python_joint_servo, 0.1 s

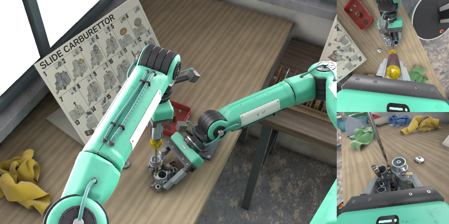R joints 65 52 -83 114 -90 25 -22, 560 -60 20, 28 84 -47, 95 -32 0, 75. L joints 112 9 -90 84 107 -99 -49, 560 -45 248, 5 7 -100, -82 57 0, 31. Torso joints 504. Base. Camera 139 433 1053, 40 -51 -76, -79 -61 -1
right.servo_j([1.143, 0.901, -1.444, 1.995, -1.566, 0.428, -0.377])
right.gripper.move(0.075)
left.servo_j([1.956, 0.161, -1.566, 1.473, 1.872, -1.727, -0.848])
left.gripper.move(0.031)
torso.move(0.504)
base.move(0.000, 0.000, 0.000)

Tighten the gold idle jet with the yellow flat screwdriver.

right.servo_j([1.143, 0.900, -1.444, 1.995, -1.567, 0.429, -0.375])
right.gripper.move(0.065)
left.servo_j([1.923, 0.175, -1.522, 1.496, 1.832, -1.730, -1.302])
left.gripper.move(0.000)
